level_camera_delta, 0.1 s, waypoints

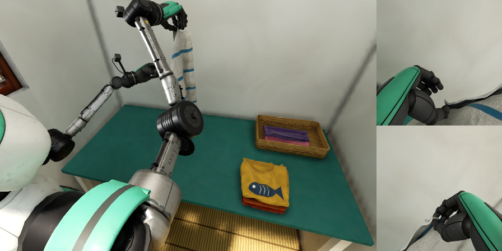R -54 157 785, 32 77 55, 38 -64 66, 0, tips 18 46 122, 22 61 126, 4 57 124, -12 53 122, -27 55 109. L -120 334 835, 100 0 -5, -5 1 -100, 35, tips 15 -23 124, 21 -72 125, 4 -74 125, -12 -74 122, -27 -76 109. Base. Camera 1651, -2 62 78, 100 4 0

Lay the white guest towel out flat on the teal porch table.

R500500499500500499500t500518491i498482494m500494497r500501500 L518500501500506500503t500503500i500499500m500500500r500500500l500500500 B500500500
